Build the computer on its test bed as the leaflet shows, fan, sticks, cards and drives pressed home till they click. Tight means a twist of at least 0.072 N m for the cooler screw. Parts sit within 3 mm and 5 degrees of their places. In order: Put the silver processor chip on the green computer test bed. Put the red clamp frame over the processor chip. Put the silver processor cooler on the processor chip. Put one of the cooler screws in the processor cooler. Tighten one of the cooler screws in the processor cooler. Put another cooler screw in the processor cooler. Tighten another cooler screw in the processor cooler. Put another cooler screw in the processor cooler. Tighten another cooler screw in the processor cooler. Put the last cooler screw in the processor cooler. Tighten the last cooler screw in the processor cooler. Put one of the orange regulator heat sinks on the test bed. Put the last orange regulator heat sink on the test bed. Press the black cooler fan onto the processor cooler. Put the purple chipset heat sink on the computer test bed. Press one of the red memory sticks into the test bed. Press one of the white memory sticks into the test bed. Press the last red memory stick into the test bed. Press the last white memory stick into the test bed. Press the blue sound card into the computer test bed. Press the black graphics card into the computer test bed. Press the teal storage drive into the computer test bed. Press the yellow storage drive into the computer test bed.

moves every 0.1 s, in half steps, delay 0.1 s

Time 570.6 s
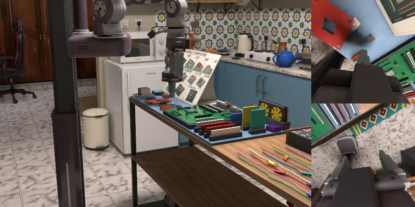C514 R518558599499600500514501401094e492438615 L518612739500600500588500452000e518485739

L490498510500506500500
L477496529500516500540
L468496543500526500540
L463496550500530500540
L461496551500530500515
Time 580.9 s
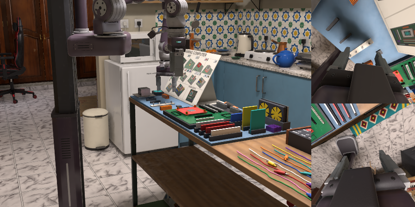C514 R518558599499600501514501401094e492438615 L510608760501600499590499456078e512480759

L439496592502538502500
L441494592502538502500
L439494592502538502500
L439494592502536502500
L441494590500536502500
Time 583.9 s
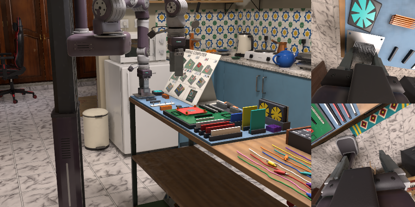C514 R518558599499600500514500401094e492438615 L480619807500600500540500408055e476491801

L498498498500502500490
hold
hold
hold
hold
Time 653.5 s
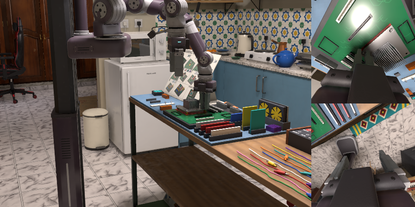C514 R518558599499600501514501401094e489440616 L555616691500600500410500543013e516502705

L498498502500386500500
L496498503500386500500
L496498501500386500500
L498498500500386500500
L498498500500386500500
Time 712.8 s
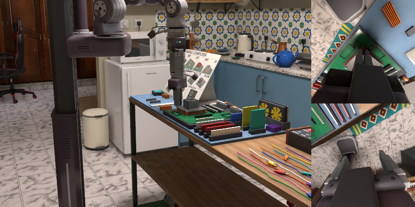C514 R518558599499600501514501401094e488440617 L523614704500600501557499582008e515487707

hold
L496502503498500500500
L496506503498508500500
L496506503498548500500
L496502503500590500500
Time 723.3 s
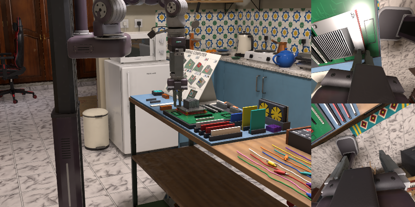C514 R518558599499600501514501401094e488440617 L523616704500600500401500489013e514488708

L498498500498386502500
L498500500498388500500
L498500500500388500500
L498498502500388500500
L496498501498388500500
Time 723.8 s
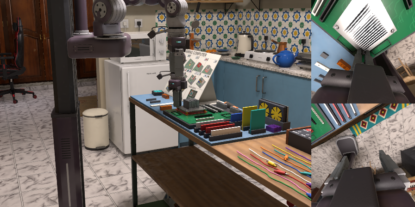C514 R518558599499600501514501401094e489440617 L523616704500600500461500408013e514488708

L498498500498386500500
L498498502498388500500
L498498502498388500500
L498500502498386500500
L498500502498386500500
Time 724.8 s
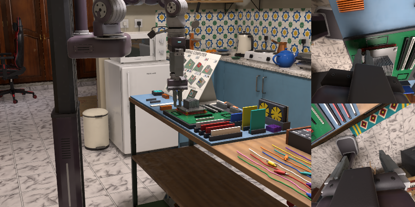C514 R518558599499600501514501401094e488440617 L523616704500600500599500517013e514488708

L498498500498392500500
L500498500498412500500
L500500502498440500487
L500500502500470500500
hold
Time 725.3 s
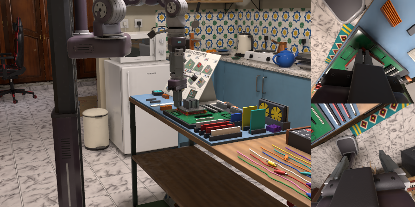C514 R518558599499600501514501401094e488440617 L523616704500600500557500582008e514488708

L501498504500500500500
L500498502500510500500
L500498502500550498500
L498498502502592498500
L498498502502612498500
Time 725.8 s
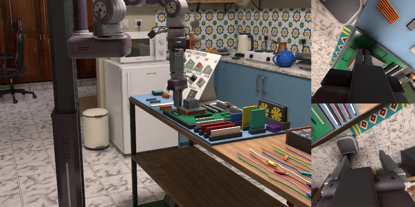C514 R518558599499600501514501401094e489440617 L523616704500600500574500567008e515488708

L498498502502614500500
L498498502502614500500
L498498502502614498500
L496498503502612498500
L496498503502612498500
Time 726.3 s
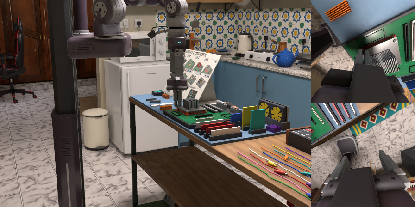C514 R518558599499600501514501401094e488440617 L523616704500600500594500467008e515488708

L496498503502612500500
L495498503502614500500
L495498503502612500500
L495498503502612500500
L495498505502614500500
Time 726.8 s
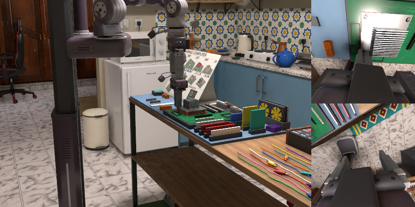C514 R518558599499600501514501401094e488440617 L524616704500600500517500402008e515488708

L493498506502614498500
L493498506502612498500
L493498506502612500500
L493498507502612500500
L493498507502614498500
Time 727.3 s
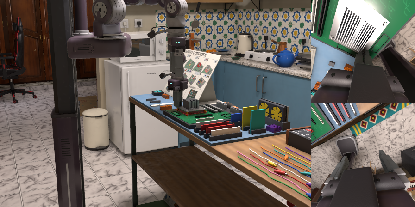C514 R518558599499600501514501401094e488440617 L524616703500600499422499437008e514488708

L493498507502612498500
Re504502499 L494498509502608498500e509498496
L494498509502598500500e514498497
L494498509500584500500
L496498509500582500500
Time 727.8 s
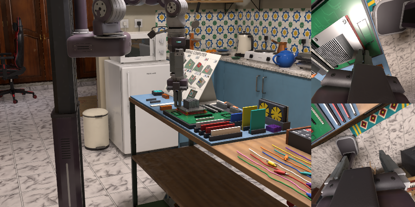C514 R518558598499600501514501401094e489440617 L524616703501600500405501531008e515488707

L496498509502594502500
L496498509504600501500
L496498509504582501500
L496498509504556501510
L498498509502528502505
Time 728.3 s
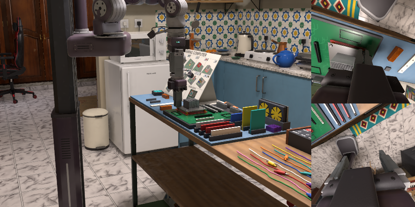C514 R518558599499600501514501401094e489440617 L523616703501600499456501590008e515488708

L498498509
hold
hold
hold
hold
L495498505500452502500
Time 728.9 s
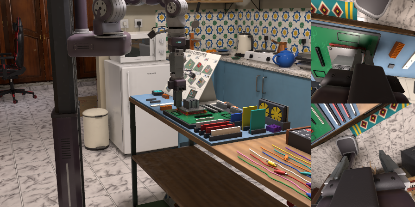C514 R518558599499600501514501401094e489440617 L523616704500600499464501593013e515488708

L493498506500404502500
L493498506500384502500
Re502498500 L495500505500382502500e488502502
Re496504503 L495500503500382502500e492504502
L492498502498382502500
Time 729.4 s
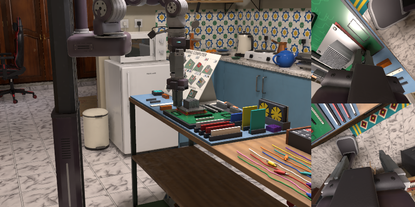C514 R518558599499600501514501401094e489440616 L523616704500600500410500543013e515488708

L494498501498384500500
L496498501498384500500
L496498501498386500500
L498498500498386500500
L498500502498386500500
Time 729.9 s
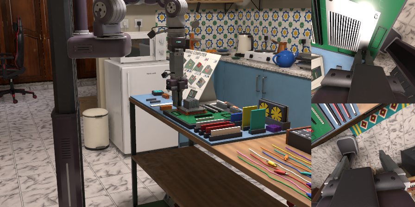C514 R518558599499600501514501401094e489440617 L523616704500600500420500441013e513488708

L500498502498388500500
L500498500498388500500
L498498500498386500500
L496498501498386502500
L498498502498388500500
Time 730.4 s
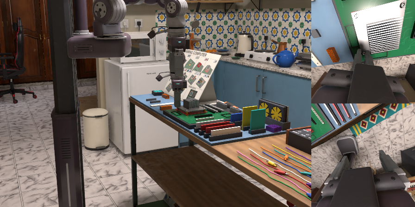C514 R518558599499600501514501401094e489440617 L523616704501600500514500401013e513488708

L499500504498388500500
L498500502498388500500
L498500502498388500500
L498498502498388500500
L498498502498386502500
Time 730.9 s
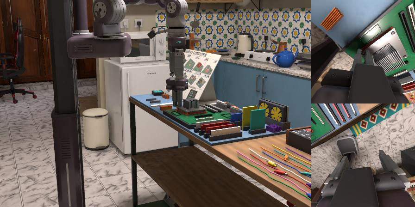C514 R518558599499600501514501401094e489440617 L523616704501600500593499464013e513488708

L498498502498388502500
L498500500498388500500
L498498500500392500500
L500498502500414500500
L500498502498442500487
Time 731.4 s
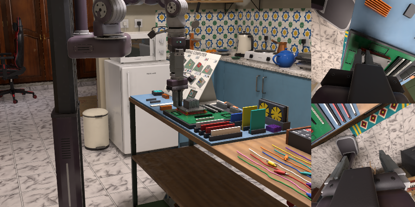C514 R518558599499600501514501401094e489440617 L523616704500600500577500564013e514488708

L500498500498468500500
hold
hold
L498500502502510498500
L498500502502548498500
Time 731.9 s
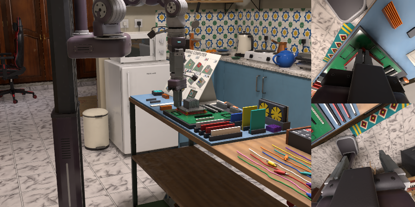C514 R518558599499600501514501401094e489440617 L523615704500600500556500583008e515488708

L498500502502592500500
L498500502502612500500
L498500502502616498500
L496500503502616498500
L496500503502614498500
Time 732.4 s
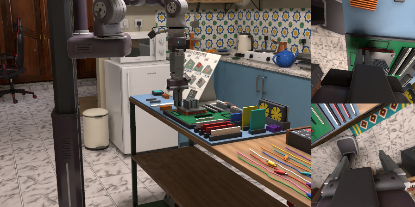C514 R518558599499600501514501401094e489440617 L523616704500600500598500520008e514488708

L496498503502614500500
L496498503502612500500
L495498503502612500500
L495498503502614498500
L495498503502612498500
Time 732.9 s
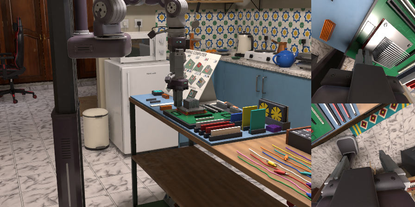C514 R518558599499600501514501401094e488440617 L524616704500600499564499424008e514488708

L493498504502612500500
L493498506502614500500
L493498506502612500500
L493498506502610500500
L493498506502614500500
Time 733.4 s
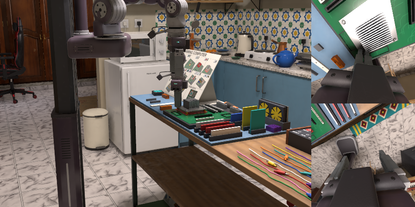C514 R518558599499600501514501401094e488440617 L524616704500600499465499406008e513489708

L493498507502614498500
L493498507502612498500
L493498507502612498500
L493498507500612500500
L494498509500612502500
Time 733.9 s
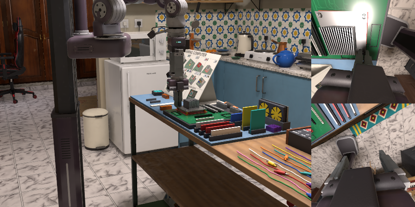C514 R518558599499600501514501401094e488440617 L524616703501600500401501486008e513489708

L496498509500612502500
L496498509502612502500
L496498509502608502500
L496498509504586501500
L496498509504560501510
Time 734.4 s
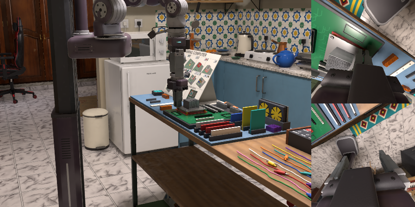C514 R518558599499600501514501401094e488440617 L523616703501600498438502579008e515488708

L496498509502532502505
Le465506509
Le463506508
Le461508508
Le463508508
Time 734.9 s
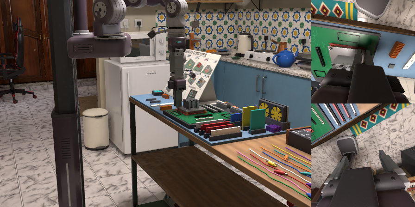C514 R518558599499600501514501401094e489440617 L523615704500600499464501593013e516488708

Le463508508
Le463508508
Le463508509
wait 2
L495500503500450500500
L493500504500404502500
L493500504500386502500
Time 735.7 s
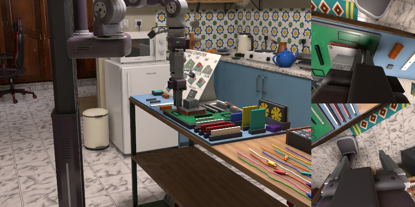C514 R518558599499600501514501401094e489440617 L523615704500600499452501588013e515488708

L493500504500382502500
L495502503500382502500
Re500500500 L495502503498382502500e510502498
L495502503498384500500
L495502503498382502500
